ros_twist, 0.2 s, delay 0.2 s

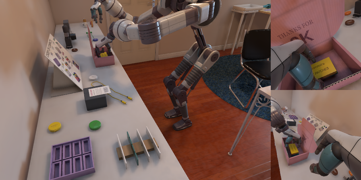R 706 -389 1079, -3 33 -94, 74 64 20, 22, tips 21 29 153, 22 87 155, 8 54 93. L 737 -119 869, 0 -17 -98, -100 1 0, 47, tips 21 -9 153, 21 -96 155, 9 -55 83. Base. Camera 905 1279 1448, -25 -79 -56, -95 32 -2

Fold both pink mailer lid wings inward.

right_twist: {linear: {x: 0.000, y: 0.000, z: 0.000}, angular: {x: 0.00, y: 0.00, z: 0.00}}
right_gripper: {position: 0.022}
right_thumb: {thumb_x: 0.000, thumb_y: 0.000, thumb_z: 0.000}
right_index: {index_x: 0.000, index_y: 0.000, index_z: 0.000}
right_middle: {middle_x: 0.000, middle_y: 0.000, middle_z: 0.000}
left_twist: {linear: {x: 0.000, y: 0.000, z: 0.000}, angular: {x: 0.00, y: 0.00, z: 0.00}}
left_gripper: {position: 0.045}
left_thumb: {thumb_x: 0.001, thumb_y: -0.013, thumb_z: 0.000}
left_index: {index_x: 0.000, index_y: 0.000, index_z: 0.000}
left_middle: {middle_x: 0.000, middle_y: -0.001, middle_z: 0.008}
cmd_vel: {linear: {x: 0.000, y: 0.000}, angular: {z: 0.00}}
